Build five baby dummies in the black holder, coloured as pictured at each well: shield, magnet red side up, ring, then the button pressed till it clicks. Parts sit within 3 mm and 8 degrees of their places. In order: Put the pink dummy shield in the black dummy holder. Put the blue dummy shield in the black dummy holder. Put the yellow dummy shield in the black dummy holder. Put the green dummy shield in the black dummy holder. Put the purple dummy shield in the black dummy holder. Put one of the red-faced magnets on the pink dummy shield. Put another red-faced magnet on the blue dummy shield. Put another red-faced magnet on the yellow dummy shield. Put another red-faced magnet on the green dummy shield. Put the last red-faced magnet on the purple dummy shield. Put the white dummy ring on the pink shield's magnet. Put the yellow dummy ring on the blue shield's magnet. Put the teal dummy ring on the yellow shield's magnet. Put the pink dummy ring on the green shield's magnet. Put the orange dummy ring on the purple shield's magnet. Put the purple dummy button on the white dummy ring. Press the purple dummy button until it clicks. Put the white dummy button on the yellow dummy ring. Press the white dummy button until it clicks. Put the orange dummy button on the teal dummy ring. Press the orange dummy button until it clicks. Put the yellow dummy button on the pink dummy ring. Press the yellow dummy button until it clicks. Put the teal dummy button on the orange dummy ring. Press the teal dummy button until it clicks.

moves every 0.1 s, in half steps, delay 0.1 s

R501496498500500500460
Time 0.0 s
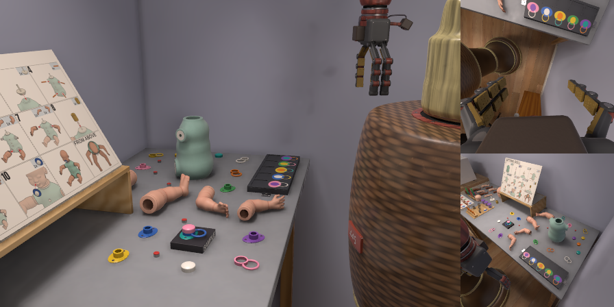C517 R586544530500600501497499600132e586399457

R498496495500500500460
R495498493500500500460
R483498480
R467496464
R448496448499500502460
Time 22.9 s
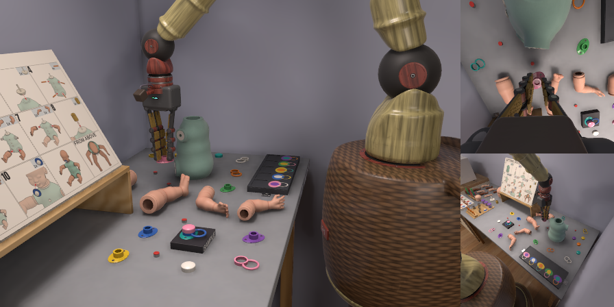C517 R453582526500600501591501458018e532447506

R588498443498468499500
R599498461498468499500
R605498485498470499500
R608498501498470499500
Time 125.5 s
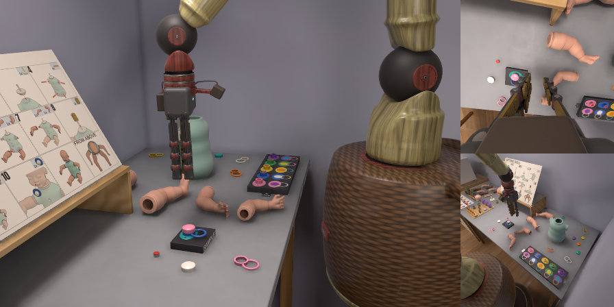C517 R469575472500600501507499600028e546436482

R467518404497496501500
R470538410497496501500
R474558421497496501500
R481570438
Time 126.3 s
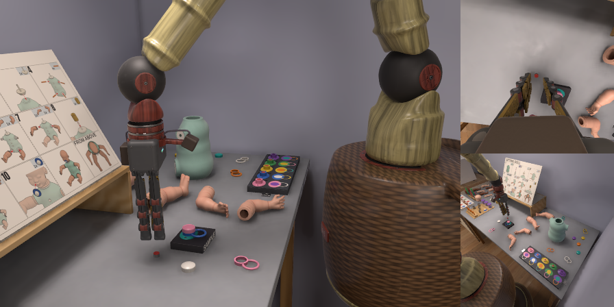C517 R458593441501600501503499600028e529451465

R501510503
hold
hold
hold
hold
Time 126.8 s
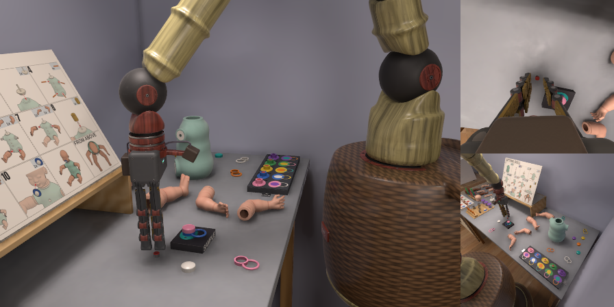C517 R458598440500600501503499600028e527453464

hold
R502496505
hold
hold
hold
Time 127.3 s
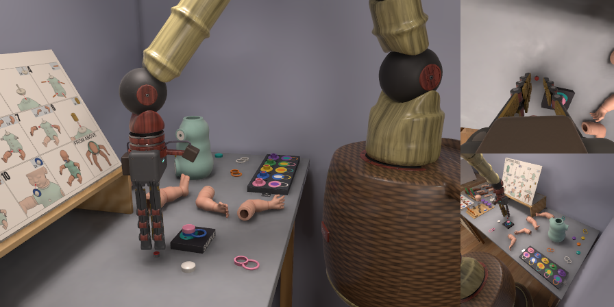C517 R458598440500600501503499600028e527453465

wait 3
R504502502498500499491
R504508502
R504516502
R504518502
R504518502
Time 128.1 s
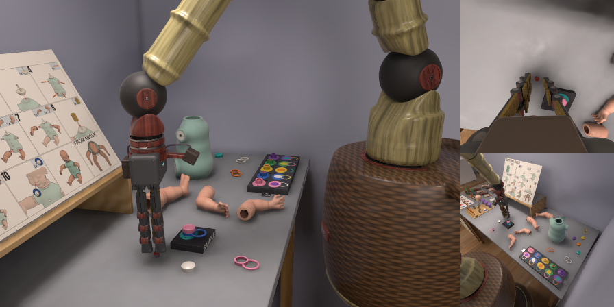C517 R458600440501600500503500600028e526455464

R504512502
R504506502
hold
hold
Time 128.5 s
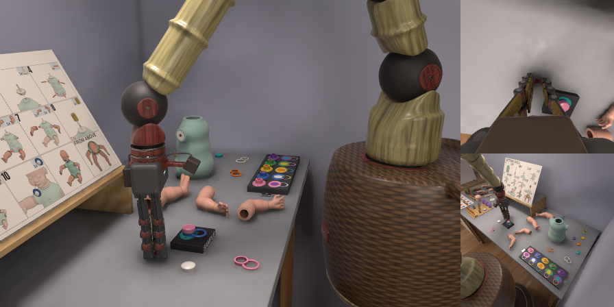C517 R458604440501600500503500600019e525456464

R501496503
hold
hold
R502496501499500502488
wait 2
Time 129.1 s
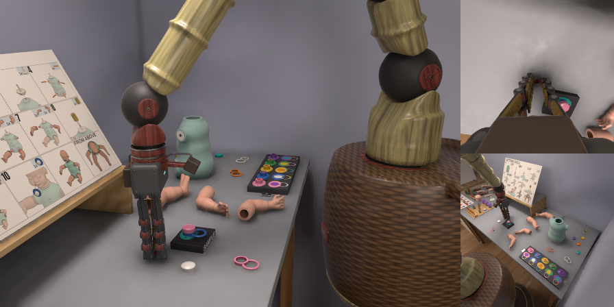C517 R458604440500600500503500600019e525456464

hold
hold
hold
hold
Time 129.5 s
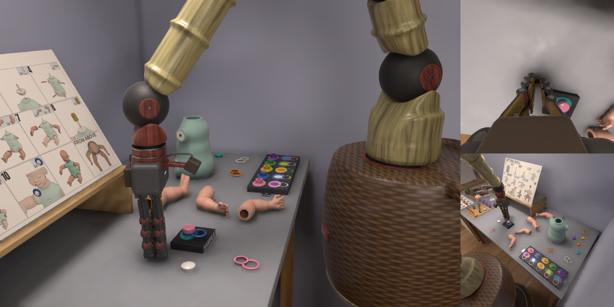C517 R458604440500600500503500600010e525456464

hold
hold
hold
R501486503
R501470503
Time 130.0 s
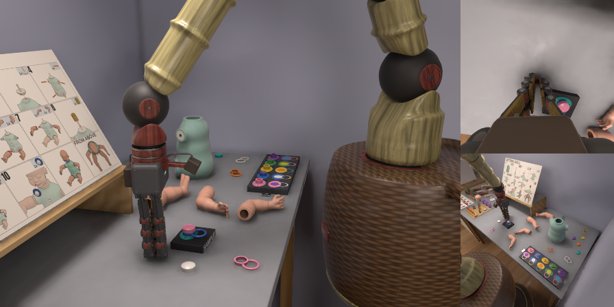C517 R458604440500600500503500600010e525456464

R503442504
R506422505
R510416516
R517428533
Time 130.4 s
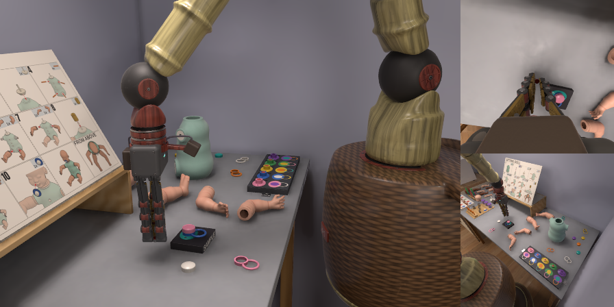C517 R458593441499600500503500600010e530450466

R527452558
R539476579
R548490594501502498500
R549494600
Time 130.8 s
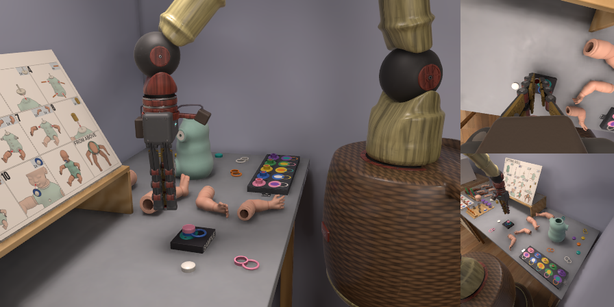C517 R464583452499600499503501600010e539442473

R549498600
R552498599
R550496598502502501500
R549496600
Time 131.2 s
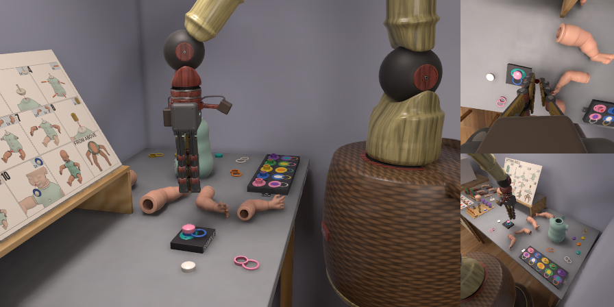C517 R474583473500600499504501600010e547437483

R551498601
R551498601501502498500
R549498601
R549498601
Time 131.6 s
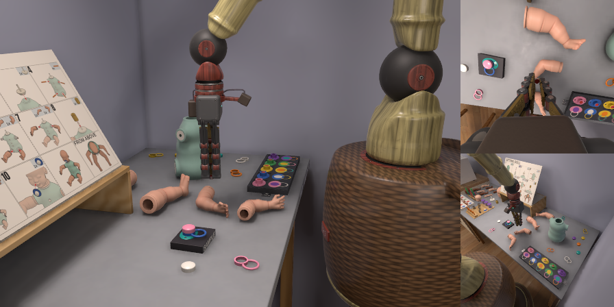C517 R485582494500600499505501600010e554434491

R551498601503502499500
R549498600
R549498600
R549498600
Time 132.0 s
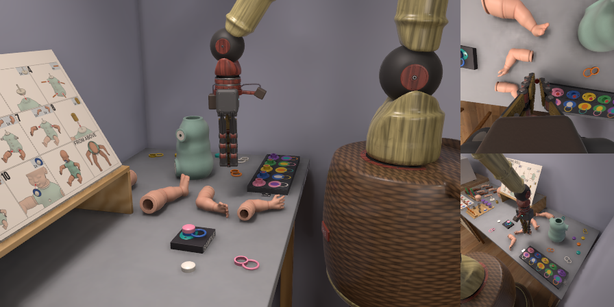C517 R496583516500600499506501600010e560432499

R549498600503502499500
R549498600
R549498600503502499500
R549498600
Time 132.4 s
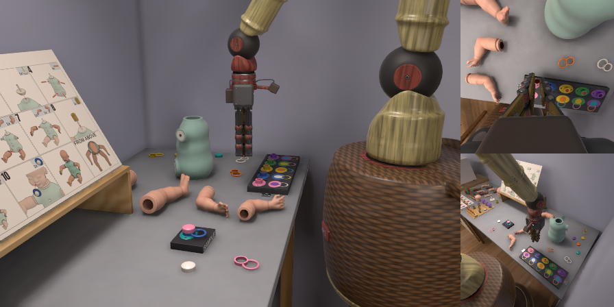C517 R506583537500600499507501600010e564432506

R549496600
R549498600503502499500
R549500600
R548504597
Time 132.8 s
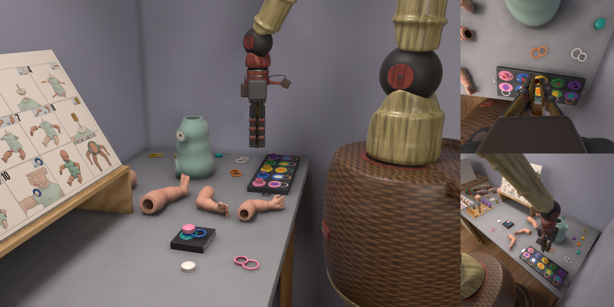C517 R517583559499600499508501600010e567433515

R547518596
R545532591503502499500
R537542576
R528544556
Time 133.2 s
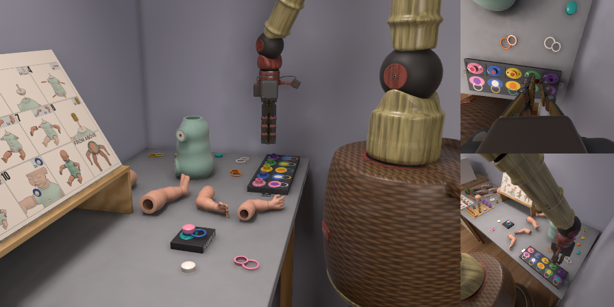C517 R526586577500600499509501600010e567437527

R517538528
R508526511
R502514501
R500504500
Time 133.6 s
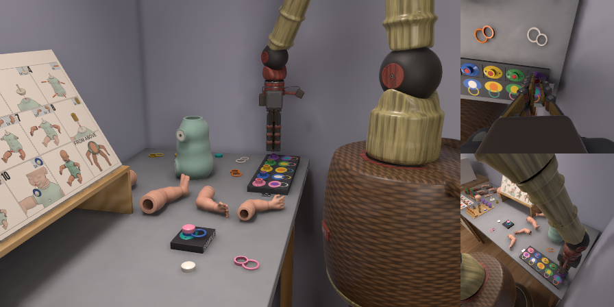C517 R531595588500600499509501600010e566442535

hold
R502498501
hold
hold
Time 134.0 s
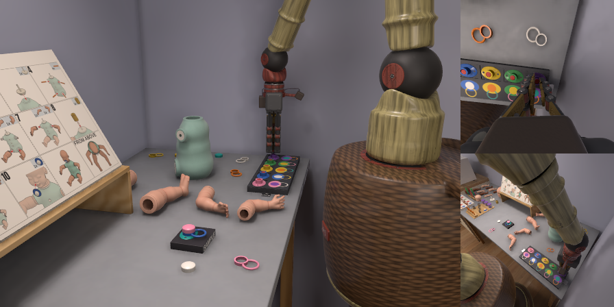C517 R531596588500600500509500600010e565443536

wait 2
R502496496
R503496495
R503496495
hold
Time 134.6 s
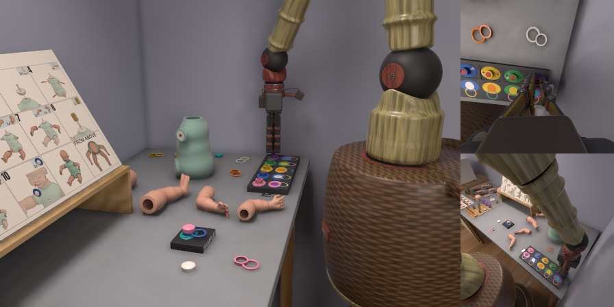C517 R531596588500600500509500600010e565443536

hold
R501498498
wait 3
R504498497
R505500498
R505502498
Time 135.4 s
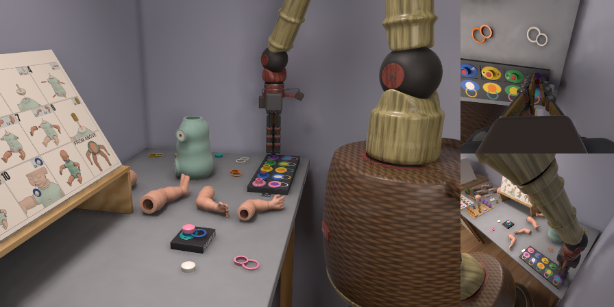C517 R531597587500600500509500600010e565443536

R503504499
R501504498
R501502498
hold
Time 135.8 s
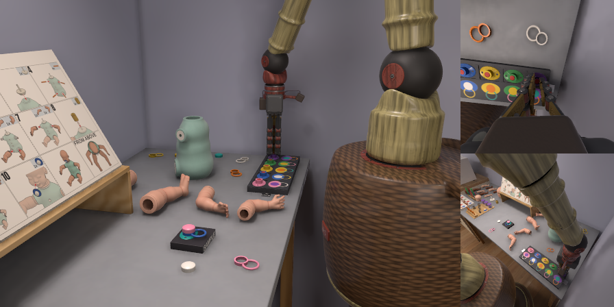C517 R531598587500600500509500600010e565444536

hold
hold
R503496499500500500508
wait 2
R502498496
hold
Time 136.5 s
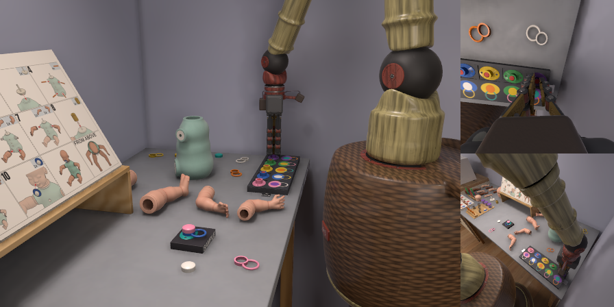C517 R531598588500600500509500600010e565444536

hold
hold
hold
hold
hold
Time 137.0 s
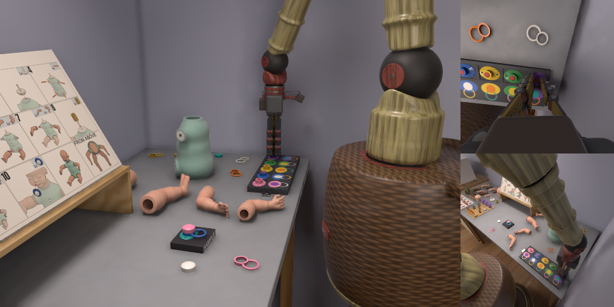C517 R531598587500600500509500600017e565444536

R503494499
R501488498500502500500
R498476499500506500500
R496468498500514500530
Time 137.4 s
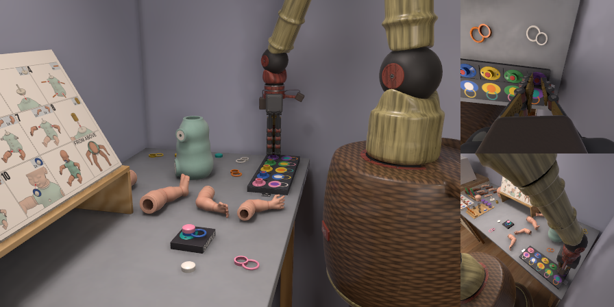C517 R531597587500600500510500599018e565443536

R489470499502528501500
R482476500502542501500
R476484499500556500500
R473492500498564499500
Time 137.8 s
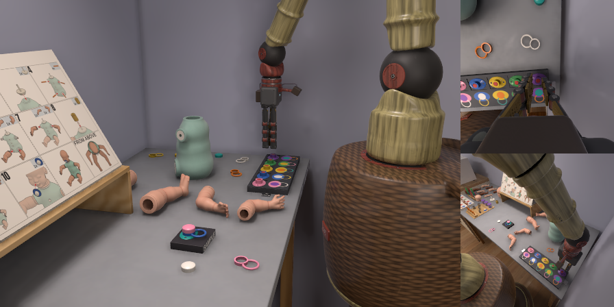C517 R528592588500600501534500594023e566441533

R470496501500568500500
R470496501500570500500
R471496499500570500500
R473496500500568500500
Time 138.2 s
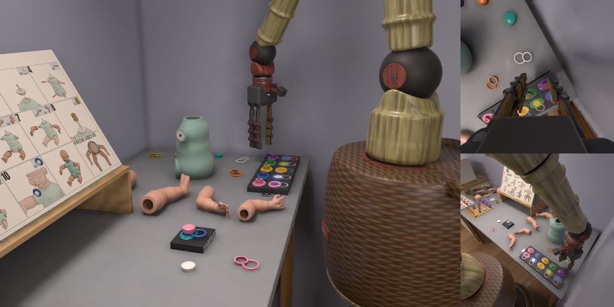C517 R521591588500600500576500565048e562442534

R471496499502568501500
R470496501502568501500
R471500499500570500500
R471502499500570500500
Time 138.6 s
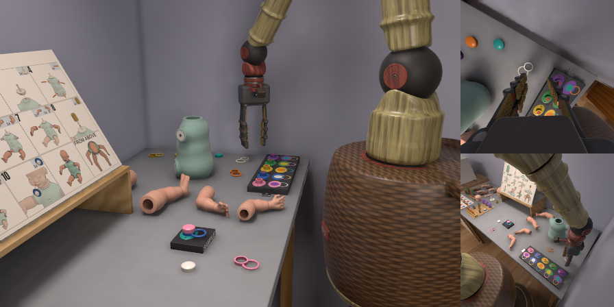C517 R515591589500600500598499519048e559443534

R470508501500568500500
R473514500500568500500
R473516500501564503500
R476516499501556503500
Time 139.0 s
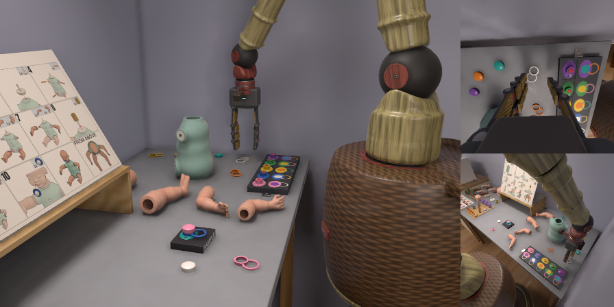C517 R508594589501600500595499468048e554446536

R485512499500542500500
R491508500500528500500
R496504498502514501500
hold
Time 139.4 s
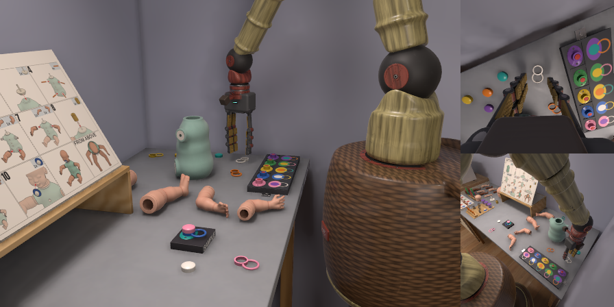C517 R504597590500600500582500443048e551449538

hold
R501496498500500500500
hold
hold
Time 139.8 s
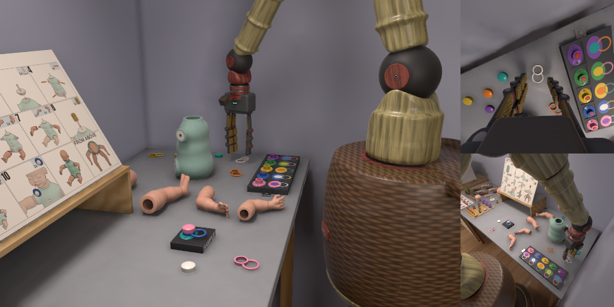C517 R504598589500600500582500442048e551449538

hold
R504496497
hold
hold
hold
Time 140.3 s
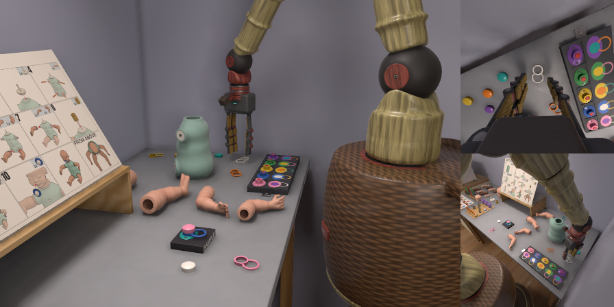C517 R504598589500600500582500442048e551449538

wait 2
R503502499
R503510499
R503520499
R501526498499502502500
R501522498
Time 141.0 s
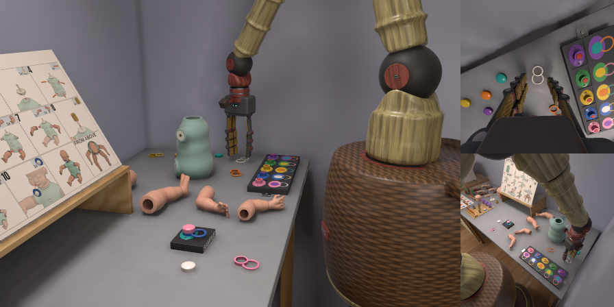C517 R504600589500600500582500442048e550451539

R503514499502500501478
R503506499
R502502496500500500500
R502500496
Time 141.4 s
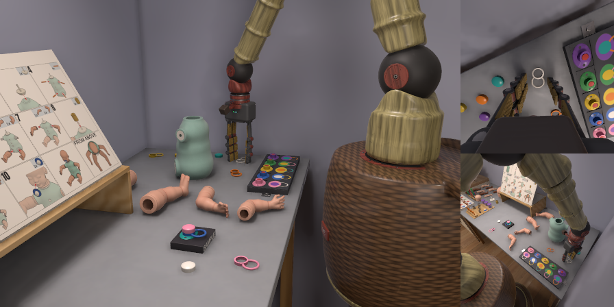C517 R504605589500600500581500442048e548453541

hold
hold
hold
hold
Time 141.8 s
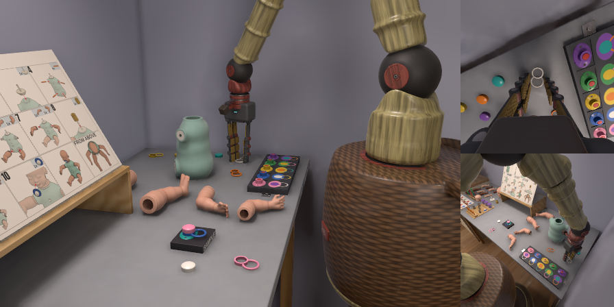C517 R504605589500600500581500442032e548453541

R504490497
R504474497
R503444493500494500500
R506420483502484501500
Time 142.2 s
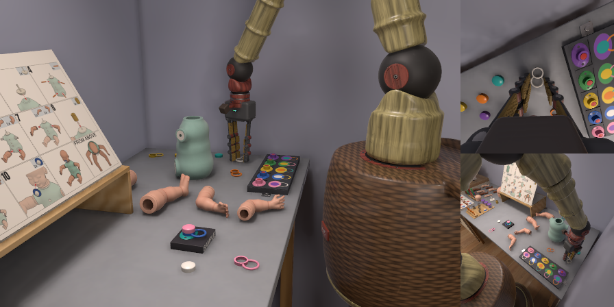C517 R504603589500600500581500442031e549452540

R511416463503468499500
R517426446501454498500
R522450433502442496500
R522474426504432497500
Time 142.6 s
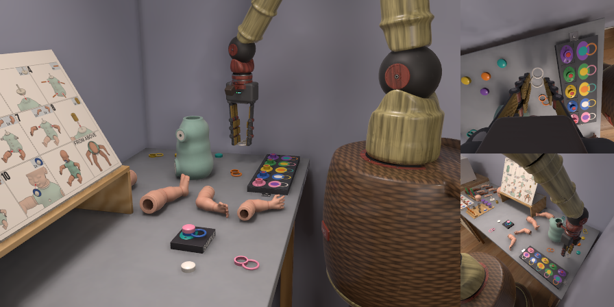C517 R506588584500600502590501457031e557441529

R522492422503428499500
R524496423502430501500
R523496425504430502500
R524496423504430502500
